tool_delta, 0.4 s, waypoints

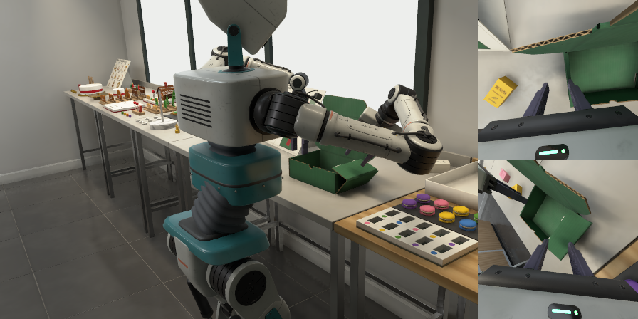R 354 453 1392, -37 80 46, 76 55 -34, 50. L 200 493 1647, -2 100 3, 56 3 -83, 49. Base. Camera 582, -2 30 95, 100 6 0

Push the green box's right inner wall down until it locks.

R497536506522511537500 L500500510502500500501
